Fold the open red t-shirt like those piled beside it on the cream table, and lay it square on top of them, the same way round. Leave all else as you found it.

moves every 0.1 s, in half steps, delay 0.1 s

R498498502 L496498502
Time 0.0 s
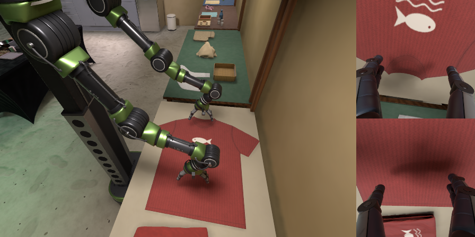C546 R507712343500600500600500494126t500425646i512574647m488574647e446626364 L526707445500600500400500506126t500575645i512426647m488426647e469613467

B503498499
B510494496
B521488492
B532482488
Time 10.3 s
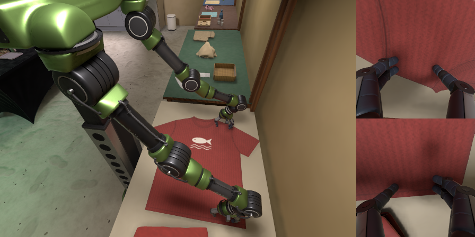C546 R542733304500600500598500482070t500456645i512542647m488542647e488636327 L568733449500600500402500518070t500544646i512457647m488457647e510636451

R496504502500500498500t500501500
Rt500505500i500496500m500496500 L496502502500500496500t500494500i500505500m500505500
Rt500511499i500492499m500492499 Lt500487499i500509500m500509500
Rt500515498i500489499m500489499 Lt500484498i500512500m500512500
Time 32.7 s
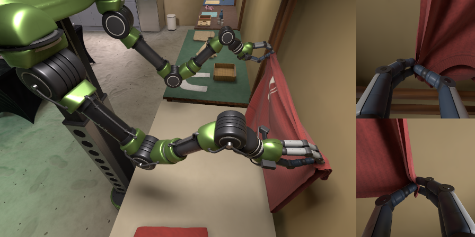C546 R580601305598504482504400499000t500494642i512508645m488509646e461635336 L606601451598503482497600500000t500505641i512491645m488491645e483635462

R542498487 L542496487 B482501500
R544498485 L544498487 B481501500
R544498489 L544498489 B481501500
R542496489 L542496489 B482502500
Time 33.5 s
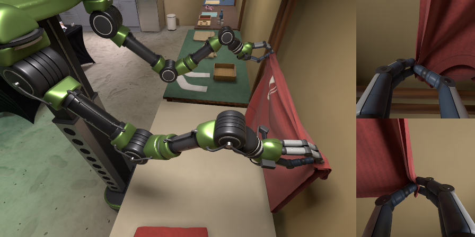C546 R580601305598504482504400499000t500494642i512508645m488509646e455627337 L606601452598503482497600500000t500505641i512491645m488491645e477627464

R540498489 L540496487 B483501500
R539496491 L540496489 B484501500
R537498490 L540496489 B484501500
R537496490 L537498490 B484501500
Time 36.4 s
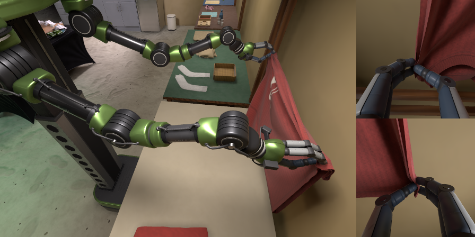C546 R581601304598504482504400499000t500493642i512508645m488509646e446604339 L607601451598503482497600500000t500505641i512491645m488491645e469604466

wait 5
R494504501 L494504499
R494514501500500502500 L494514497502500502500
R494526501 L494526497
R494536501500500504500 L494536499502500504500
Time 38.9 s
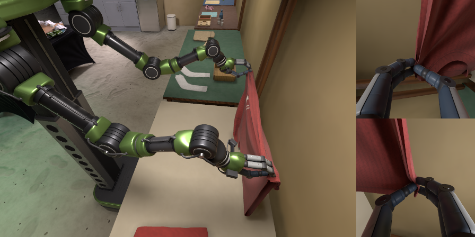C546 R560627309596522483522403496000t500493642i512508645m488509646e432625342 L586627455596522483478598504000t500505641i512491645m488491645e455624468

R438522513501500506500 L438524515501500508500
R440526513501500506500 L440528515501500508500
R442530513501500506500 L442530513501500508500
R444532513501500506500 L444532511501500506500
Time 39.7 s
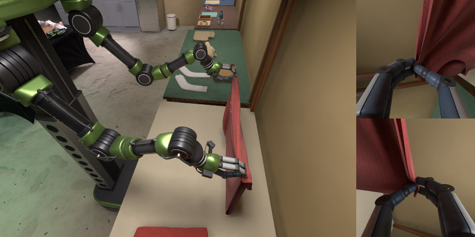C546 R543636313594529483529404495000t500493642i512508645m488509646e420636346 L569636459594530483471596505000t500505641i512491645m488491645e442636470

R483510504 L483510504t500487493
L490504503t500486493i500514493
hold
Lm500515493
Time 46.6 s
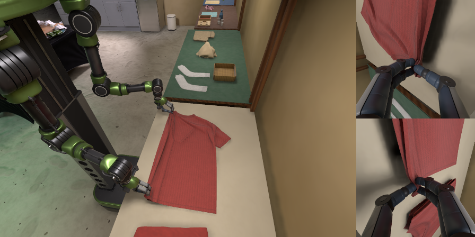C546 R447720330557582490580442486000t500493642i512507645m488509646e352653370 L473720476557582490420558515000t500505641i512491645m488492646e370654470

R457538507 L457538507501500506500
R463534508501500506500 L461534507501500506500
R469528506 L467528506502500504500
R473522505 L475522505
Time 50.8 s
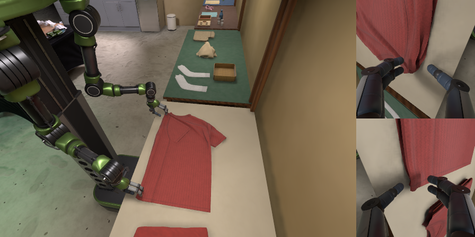C546 R432726332552585491584447485049t500466645i512533647m488533647e344651375 L458726479552585491416553515049t500533646i512468647m488468647e361652468

R498454500502500504500 L498450500
R500450500502500504500 L500446498500500504500
R502448500500500504500 L501448494500500504500
R508450501500500504500 L505450489502500504500
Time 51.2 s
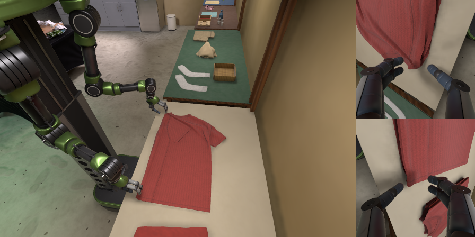C546 R432720333550586491585450485050t500466645i512533647m488533647e344651375 L458719479550586491415550515050t500534646i512467647m488467647e361652468

R512452501500500504500 L510452483502500504500
R520452502502500504500 L515452478
R526452505 L520454470500500502500
R532454504502500502500 L525456463500500502500
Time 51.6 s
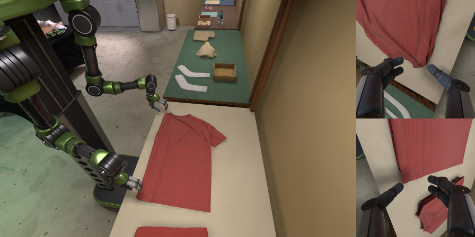C546 R434712333548587491586451485050t500466645i512533647m488533647e345652374 L459711476548587492414549515050t500534646i512467647m488467647e362652469

R536456504 L527458459
R538460505500500502500 L527462457500500502500
R536464504500500502500 L525468461
R530472506 L522476466
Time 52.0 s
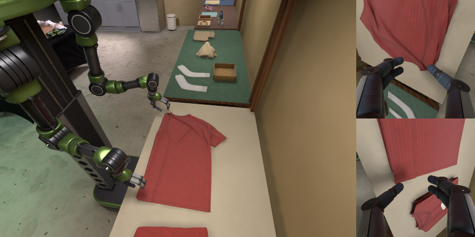C546 R439705333547588491587452484050t500466645i512533647m488533647e349653371 L464705470547588492413548515050t500534646i512467647m488467647e366653472

R524480503 L517482474
R514488502 L510488483
hold
hold
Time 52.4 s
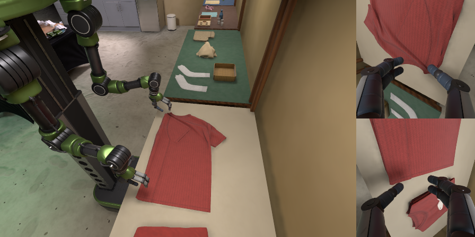C546 R443702334546588491587453484050t500466645i512533647m488533647e353654369 L467702466547588492413547515050t500534646i512467647m488467647e370654473

hold
hold
B502500500
B509499500
B520497500
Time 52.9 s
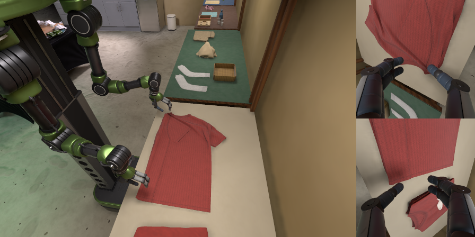C546 R443702334546588491587453485050t500466645i512533647m488533647e353654368 L467702466547588492413548515050t500534646i512467647m488467647e370654473

B532496500
B542495500
R510504497 B549494499
B555493499
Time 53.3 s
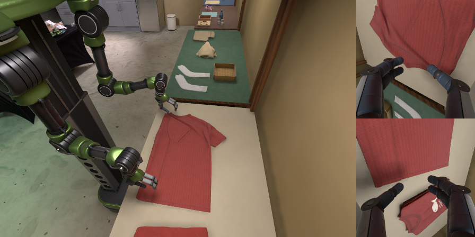C546 R456702330547588491587452485050t500466645i512533647m488533647e364654365 L480702462547588492413548515050t500534646i512467647m488467647e382654469

B559492499
B562492500
B562492500
B560493500
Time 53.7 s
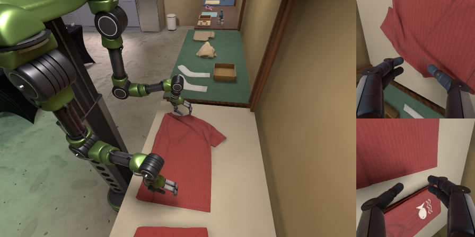C546 R480702322546588491587453484050t500466645i512533647m488533647e387654358 L504702454547588492413547516050t500534646i512467647m488467647e405654462

B556493499
B550493499
L494498501500500500500 B542494499
B533496500
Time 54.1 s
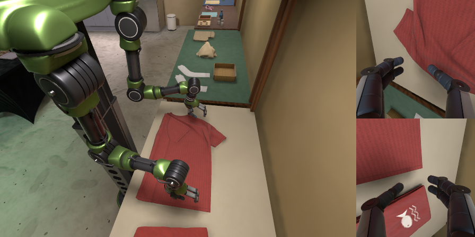C546 R502702315546588491587453484050t500466645i512533647m488533647e410654351 L526702447546588492413547516050t500534646i512467647m488467647e427654455

B523498500
B512499500
hold
hold
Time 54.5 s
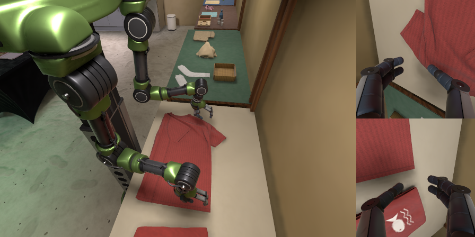C546 R510702313546588491587453484050t500466645i512533647m488533647e419654348 L534702444546588492413547516050t500534646i512467647m488467647e437654452

hold
hold
hold
hold
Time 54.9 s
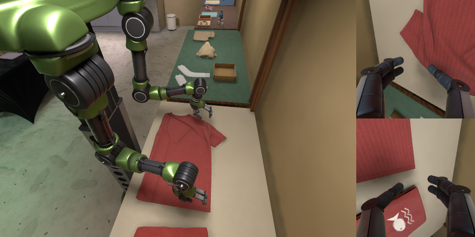C546 R509702313547588491587453484050t500466645i512533647m488533647e419654348 L533702445547588492413547516050t500534646i512467647m488467647e437654452

hold
hold
hold
R496496502 L496496502
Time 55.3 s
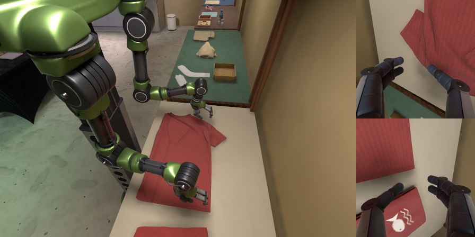C546 R510702313546588491587453484050t500466645i512533647m488533647e420654348 L534702445546588492413547516050t500534646i512467647m488467647e437654452

R498488500e500488500 L498488500e500488500
R500472500e500474500 L500472500e502474500
R500458500e500458500 L500458500e500458500
R498456500e500456500 L500458500e500456500
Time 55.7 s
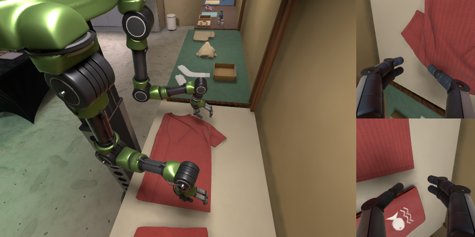C546 R510700313546588491587453484050t500466645i512533647m488533647e420653348 L534700445546588492413547516050t500534646i512467647m488467647e437652452

R498468500e500468500 L498468500e500468500
hold
hold
hold
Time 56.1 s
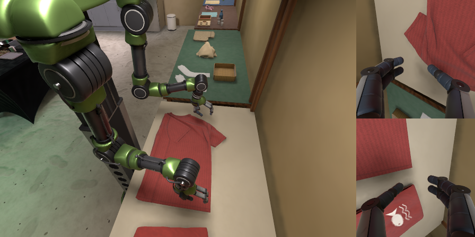C546 R510695313546588491587453484050t500466645i512533647m488533647e420647348 L534695445546588492413547516050t500534646i512467647m488467647e438647452

hold
R502504502t500503500i500498500m500497500 L502504496
R503510504m500498500 L505508493500500502500
R509520505500500502500t500508498i500494499m500494499 L512516485
R513528506502500504500t500502500i500498500m500498500 L519522480502500504500
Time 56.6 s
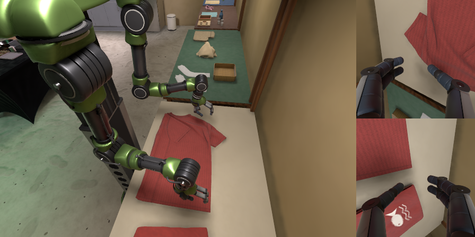C546 R510696313546588491587453484047t500468646i512532647m488532647e420647348 L534696444546588492413547516050t500534646i512467647m488467647e438647452

R517536506501500506500t500499500 L525530473501500506500
R521542509501500506500t500497501 L532534470501500508500
R523546509501500508500m500501500 L535540464501500510500
R525550511503498510500 L537542462503500510500
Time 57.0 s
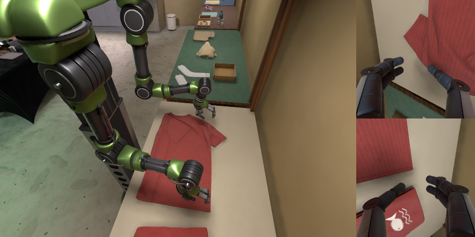C546 R513701314544589492588455484043t500469645i512530646m488529647e423647346 L538700441544590492412544516050t500534646i512467647m488467647e443648452

R525552509503498512500 L537546460503500512500
R523554509502500514500 L537546462502500514500
R521552509502500514500 L537546464502500516500
R519550508504500515500 L536546466502500516500
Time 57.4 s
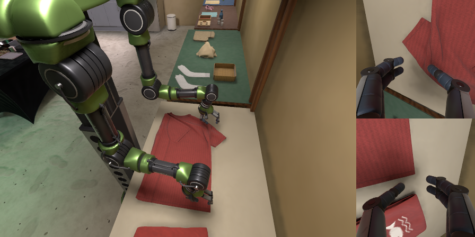C546 R517709316538592493591461484044t500469646i512530646m488530647e429648344 L544707435538592493409538516050t500534646i512467647m488467647e454648451

R519548508504500517500 L534546466504500519500
R519548508504500519500 L534544468504500519500
R517546508504500521500 L536544468504500521500
R515546506505500523500 L536544470503500523500
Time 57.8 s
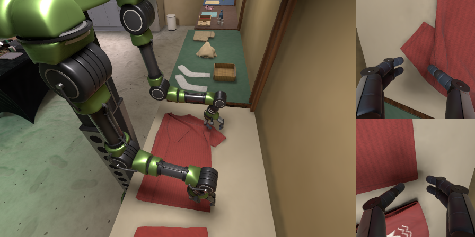C546 R520717317530595494594469483044t500469646i512530646m488530647e437648341 L549715429529596495406529517050t500534646i512467647m488467647e466647448

R513544506505500523500 L536544472505500525500
R511542505505500525500 L531544474505500525500
R510540503505500525500 L525542479505500525500
R508536503503500523500 L518542484503500523500
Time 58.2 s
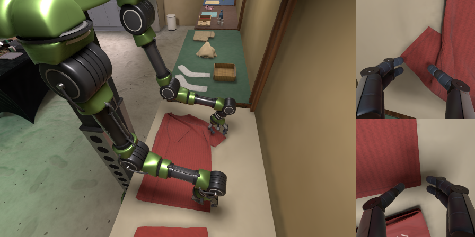C546 R522725318518598497597481483044t500469646i512530646m488530647e447647339 L555722425516599497403516517050t500534646i512467647m488467647e481643444

R504532502504500521500 L511540489502500518500
R502526502504500517500 L507538495502500514500
R500520502502500514500 L502532498501500510500
R498514502503500510500 L500524500501500506500
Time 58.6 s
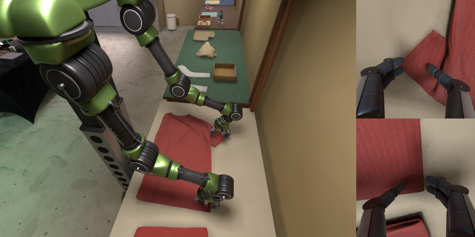C546 R523730318507600499598493482044t500469646i512530646m488530647e457645336 L557729423505600499402505518050t500534646i512467647m488467647e495637440

R498510500 L500518500
R498508500 L498512500
R498508500 L498510500
R498508500 L498506502
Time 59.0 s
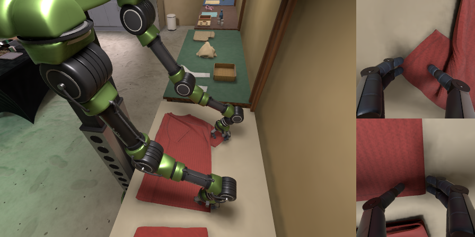C546 R523732318502600500598498482044t500469646i512530646m488530647e461643335 L558733423502600500402502518050t500534646i512467647m488467647e500634439

hold
hold
Lm500499500
L498502500500500500500
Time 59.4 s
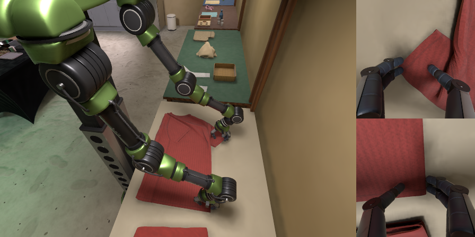C546 R523733318502600500598499482044t500469645i512530646m488530647e462643335 L558733423502600500402502518049t500534645i512467647m488468647e502633438

Lt500501500
hold
hold
R498504502t500503500i500497500m500497500 Lt500495500i500503500m500503500
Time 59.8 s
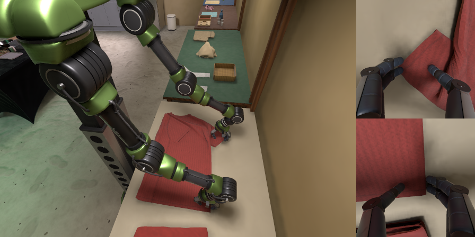C546 R523733318501600500598499482044t500469645i512530646m488530647e463643335 L558733423502600500402502518050t500534645i512467647m488467646e502633438

R496504502 Lt500490498i500508499m500507499
R494504501t500504499m500497499 Lt500482495i500514497m500513497
R494504501t500511497i500492498m500492498 Lt500477492i500518495m500519495
R494504501t500500501i500499500m500499500 L498500502t500482494i500515496m500516496
R494502501t500507499i500494499m500494499 Lt500491499i500509499m500509499
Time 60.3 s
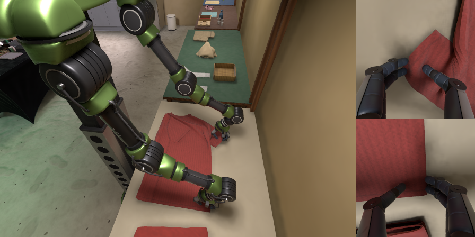C546 R522733318501600500598499482036t500473644i512526646m488526646e462643335 L558733423502600500402502518023t500518641i512479644m488479644e502633438

R494502501t500514496i500488497m500488497 Lt500500503i500502501m500502501
R490502503t500521492i500483495m500482495 Lt500503504i500499502m500499502
Rt500519493i500484495m500484495 Lt500505503i500497502m500497502
R494500501t500512496i500489497m500489497 Lt500507503i500495502m500496502
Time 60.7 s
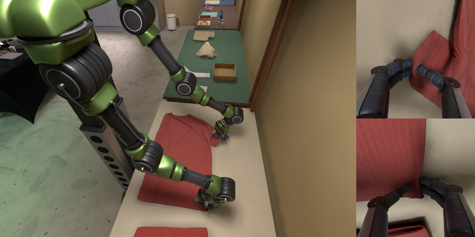C546 R522734319502600500598499482012t500486641i512515644m488515643e461643335 L558734423502600500402502518008t500512641i512487644m488486644e502633438

R494498501t500504501i500495500m500495500 Lt500509503i500494502m500494502
R494498501t500500502i500497501m500498501 Lt500505503i500496502m500496502
R492498501t500499502i500498501m500498501 L496500502t500500501i500501501m500500501
R492500501t500499502 Lt500494499i500505499m500505499
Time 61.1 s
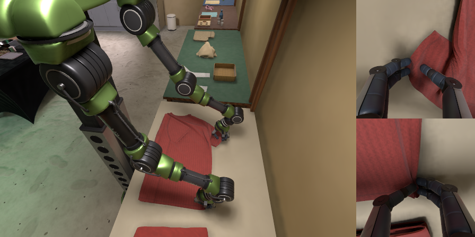C546 R521734319502600500598498482000t500493640i512509643m488509643e460644336 L558733423502600500402502518020t500518644i512481646m488482646e502633438

R492500501t500498502i500499500m500499501 Lt500488496i500511497m500510497
R492500501t500500501i500498500m500498500 Lt500483493i500515495m500514495
Lt500485493m500512495
R492500503t500503499i500496499m500497499 Lt500489495i500510497m500510497
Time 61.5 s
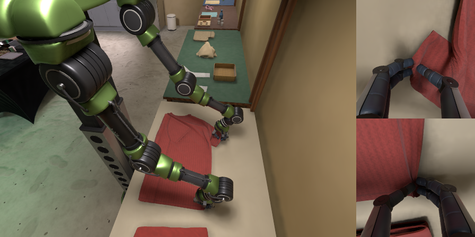C546 R520734319502600500598498482000t500491642i512509644m488509644e459644336 L557734423502600500402502518002t500508642i512490644m488489644e502633438

Rt500506498i500494498m500494498 Lt500491496
R492500503t500509496i500492497m500492497 Lt500490496i500509497m500510497
R492500501t500513494i500488495m500488495 Lt500487494i500511496m500512496
R492500501t500513494i500488495 Li500511495
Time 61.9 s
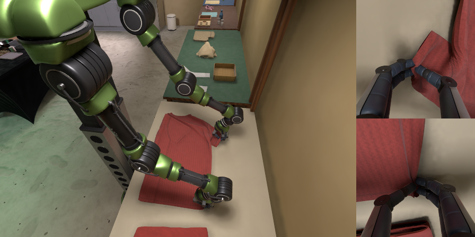C546 R519734319502600500598498482000t500493642i512508644m488508644e458644336 L557734423502600500402502518000t500507641i512492644m488491644e501633438

R492500501t500513493i500488495m500488495 Lt500486493i500512495m500512495
Rt500513493i500487495 Lm500513495
hold
R496500502t500514493m500488495
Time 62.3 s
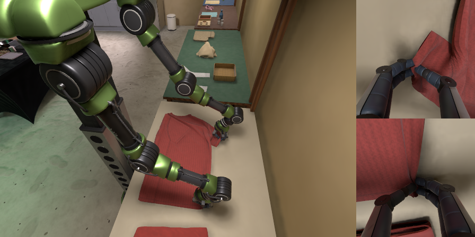C546 R518734319502600500598498482000t500494641i512507644m488507644e457645336 L557734423502600500402502518000t500506641i512493644m488491644e501633438

hold
Ri500487494
hold
hold
Rm500487494
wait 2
L498496502
L499494506500500498500
L503492510498500496500
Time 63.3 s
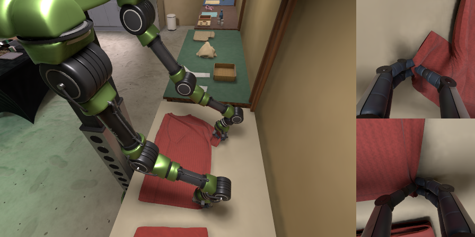C546 R518734319502600500598498482000t500493642i512507645m488507644e456645336 L557733423502600500402502518000t500506642i512493644m488492645e501633438

L507490513499500494500
R496498502 L510488515499500492500
R496498502498500498500 L510488517499500492500m500513494
L512492520499500492500i500512494
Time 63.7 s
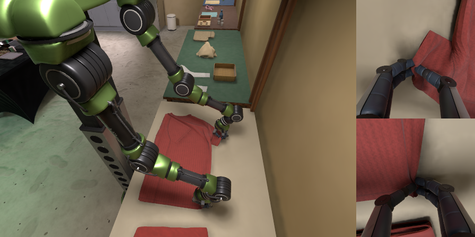C546 R518733319502600500598498482000t500493642i512507645m488507644e456645336 L559732425506600499402506518000t500506642i512493644m488492645e498635440

L514492520499500492500
R498498500 L514494520499500492500
R498498500 L513496522499500492500
L515498522499500492500
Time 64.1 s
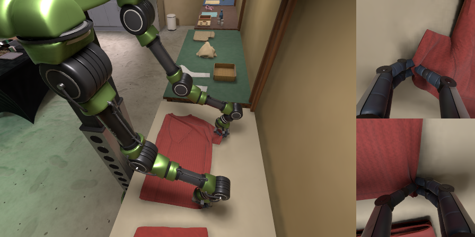C546 R518733319503600499598497482000t500493642i512507645m488506644e455645337 L561731427509600499402509518000t500506642i512493644m488492645e497636441

L516498520499500492500
R498498502500500498500 L514498516499500494500
L511498511
hold
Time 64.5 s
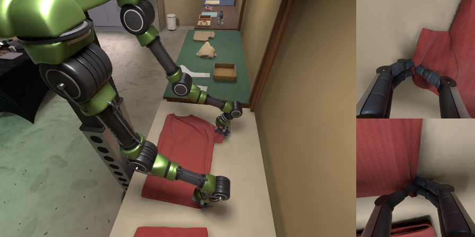C546 R518733319503600499598497482000t500493642i512507645m488506644e455645337 L564731430513599498402513518000t500506642i512493644m488492645e496637443

R498498500 L502498504500500498500
hold
hold
hold
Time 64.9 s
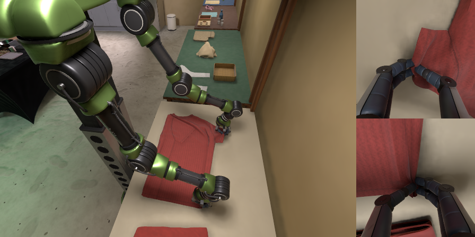C546 R518733319504600499598496482000t500493642i512507645m488506644e455645337 L564731431514599498403514518000t500506642i512493644m488492645e496636443

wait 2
R498496500 L498492502498500498500
R498494500498500498500 L498486502498500496500
R498490500498500496500 L496480502499500494500
R496488502499500494500 L494474501499500490500
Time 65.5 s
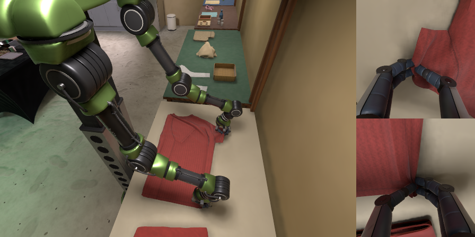C546 R518733319504600499598496482000t500493642i512507645m488506644e454645337 L564730431515599497403515518000t500506642i512493644m488492645e495637443

R494486501499500492500 L492466501497500488500
R494484501499500492500 L492458501498500486500
R494482501497500490500 L488452503496500483500
R494480501497500490500 L484448502496500481500
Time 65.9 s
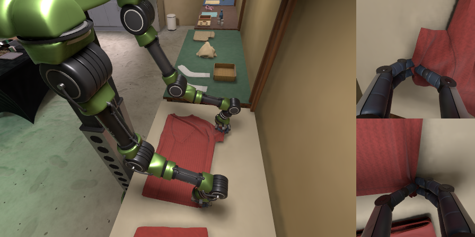C546 R517731319508600499598492482000t500494642i512507645m488506644e451646338 L564726431520598496404521517000t500506642i512493644m488492645e488640445

R492478501497500488500 L475444503496500479500
R490476501498500486500 L471440505497500477500
R486476502498500486500 L465438506497500477500
R486476502498500486500 L459438505495500477500
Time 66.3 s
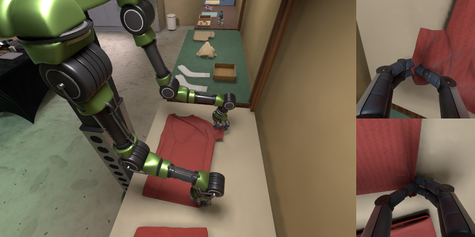C546 R517728320514599497597486482000t500494642i512507645m488506644e445647339 L561718431530595495406531517000t500506642i512493644m488492645e477645447

R484478502497500488500 L455442507495500477500
R484480502497500488500 L451446506496500479500
R483480504497500488500 L449450508496500479500
R481480504497500488500 L444452509496500481500t500485493
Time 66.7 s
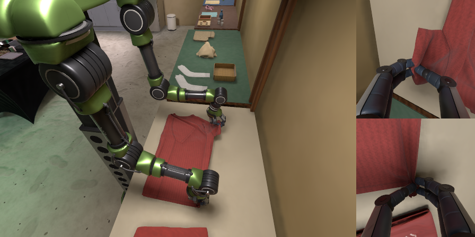C546 R515724320521598496596479483000t500494642i512507645m488506644e439648341 L555708432541591493411542516000t500506642i512493644m488492645e463647449

R479482504497500488500 L440456509496500483500
R477484503497500488500 L438460511498500484500
R477486505497500488500 L434466510498500486500i500513494
R479486506497500488500 L432470512498500486500m500514494
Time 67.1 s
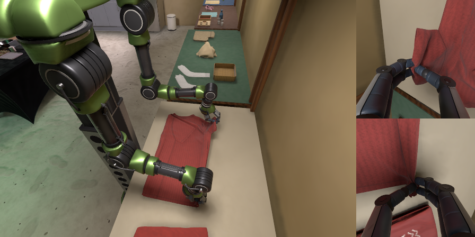C546 R512722320527596495595473483000t500494642i512507645m488506644e432648343 L547701433550586491415551515000t500506642i512492645m488491645e449648452

R477488505497500488500 L432474512497500488500
R477490505497500490500 L430478512497500490500
R475492505497500490500 L430484512499500492500
R475494505499500490500 L428488511499500494500
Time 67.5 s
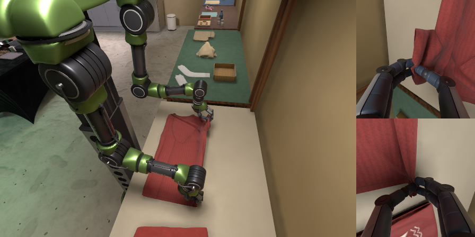C546 R509720321533594494593466483000t500494642i512507645m488507644e425648345 L537697435556583490419556515000t500505642i512492645m488491645e435646455

R475496503499500490500 L426494511499500494500
R475498503499500492500 L426498511
R475500503499500492500 L426504513
R475502505499500492500 L428508513
